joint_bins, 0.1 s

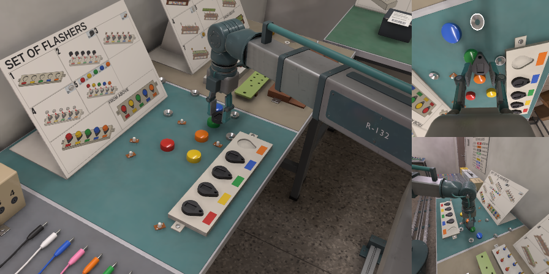R joints 22 85 91 84 0 -86 78, 635 -240 54, 0 0 -100, -98 18 0, 37. Torso joints 623. Camera 213 649 771, 35 -69 -63, -86 -50 6

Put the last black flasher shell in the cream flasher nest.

129 128 123 123 128 128 164 71 128
